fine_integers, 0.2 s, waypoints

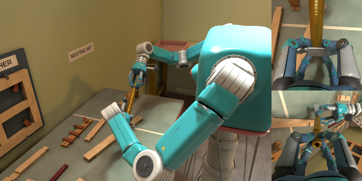R 442 -45 1013, 0 71 -70, 74 48 48, 12, tips 0 -12 122, 12 0 121, 0 13 122, -13 0 122. L 441 97 883, 10 -69 -71, -70 -56 44, 28, tips 0 21 122, 22 0 121, 0 -21 121, -21 0 121. Base. Camera 70 853 1482, 34 -83 -45, -93 -36 -4
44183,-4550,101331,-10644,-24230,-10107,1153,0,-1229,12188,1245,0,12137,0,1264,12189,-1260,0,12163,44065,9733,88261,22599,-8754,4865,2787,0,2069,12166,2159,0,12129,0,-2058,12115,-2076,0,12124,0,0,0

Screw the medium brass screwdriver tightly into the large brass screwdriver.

44177,-4588,101345,-15121,-20406,-8585,0,0,741,10924,-1356,0,10286,0,-1549,10226,1421,0,10243,44048,9787,88461,22494,-8657,5008,1308,200,-632,10416,-1842,800,8728,1100,950,10046,1021,1000,10022,-38,-3,6
